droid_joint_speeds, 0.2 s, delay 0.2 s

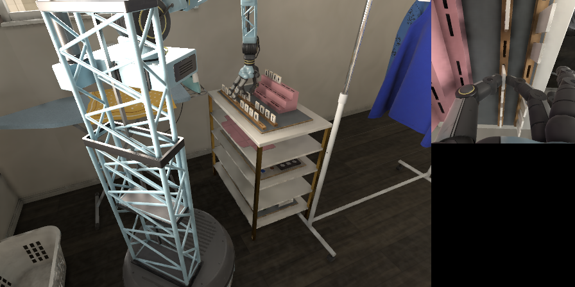R joints 20 69 17 85 -32 31 -123, 779 -114 83, 0 0 -100, -73 68 0, 1, tips 0 -12 176, 30 111 167, 0 12 178, -30 112 167. Torso joints 756. Base. Camera -605 -570 709, 73 37 -57, 43 -90 -4

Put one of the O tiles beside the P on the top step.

[0.17, -0.22, -0.01, 0.11, -0.07, -0.14, -0.09, 1.00, 0.000, 0.000, 0.000, 0.000, -0.025, 0.012, 0.000, 0.000, 0.000, 0.000, -0.025, 0.012, 0.001, 0.000, 0.000, 0.00]
